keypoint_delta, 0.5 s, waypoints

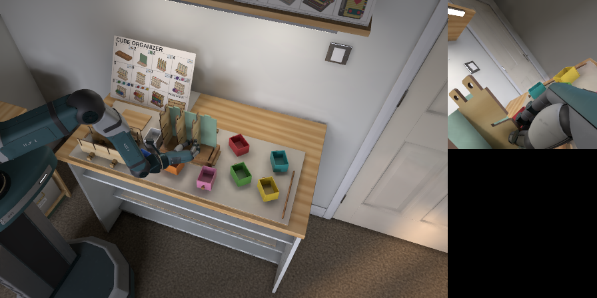R -95 981 863, 39 16 91, 92 -2 -39, 0, tips 16 39 124, 21 54 126, 5 54 125. Base. Camera 1108, 2 76 65, 100 -3 0

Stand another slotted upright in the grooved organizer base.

R499501500492500503509500495t500494500i500506500m500506500 B500500500
